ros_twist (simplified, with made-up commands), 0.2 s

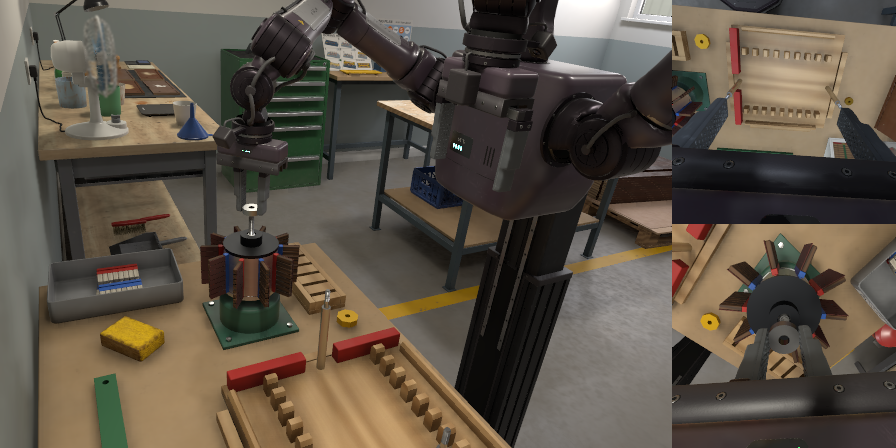R 542 -94 246, 0 0 -100, 72 -69 0, 29. L 375 239 424, 0 0 -100, 0 100 0, 110. Base. Camera 812 688 609, -45 -79 -43, -89 46 9

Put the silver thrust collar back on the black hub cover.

right_twist: {linear: {x: 0.000, y: -0.004, z: -0.034}, angular: {x: 0.00, y: 0.00, z: 0.00}}
right_gripper: {position: 0.000}
left_twist: {linear: {x: 0.000, y: 0.000, z: 0.000}, angular: {x: 0.00, y: 0.00, z: 0.00}}
left_gripper: {position: 0.110}
cmd_vel: {linear: {x: 0.000, y: 0.000}, angular: {z: 0.00}}
